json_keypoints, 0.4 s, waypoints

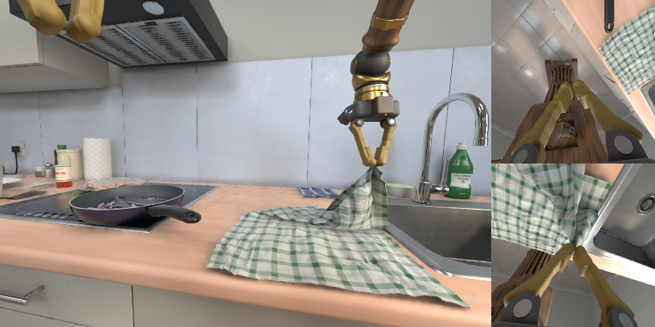R 286 -538 1072, -13 10 -99, -70 -72 2, 2. L 364 -62 1193, 9 -10 -99, 21 -97 12, 3. Camera 158 -61 1098, 74 -66 -9, -67 -75 1
{"right": {"points": [301.0, -550.1, 1190.2, 293.4, -530.3, 1071.6, 277.9, -546.2, 1072.0]}, "left": {"points": [353.3, -49.8, 1311.5, 366.0, -73.5, 1194.0, 361.1, -51.1, 1191.2]}}

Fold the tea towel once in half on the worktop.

{"right": {"points": [269.2, -501.3, 1142.6, 250.8, -469.5, 1027.7, 234.2, -488.3, 1027.9]}, "left": {"points": [352.9, -50.2, 1311.5, 366.0, -75.6, 1194.2, 360.4, -49.9, 1191.0]}}
